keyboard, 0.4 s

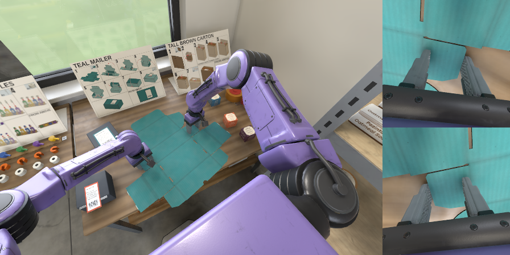R 10 727 515, -6 100 -5, -75 -8 -66, 51. L -215 727 316, 6 100 5, -75 8 -66, 51. Base. Head -32 54. Camera 742, 0 81 58, 100 0 0

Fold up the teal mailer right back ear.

R> a1 r18 s1 k3 j3 x1 L> d2 r18 w2 i3 l3 x1
